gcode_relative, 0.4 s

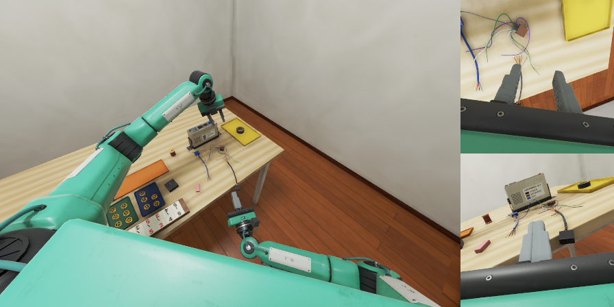R 446 66 47, 87 48 13, 49 -86 -15, 0. L 727 205 224, 15 -23 -96, 44 -86 27, 43. Camera 132 17 685, 65 14 -75, 21 -98 0

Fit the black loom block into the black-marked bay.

T1 G91 G1 X-13.0 Y-29.3 Z-38.1 A-6.1 B3.2 C-8.4 S0.5
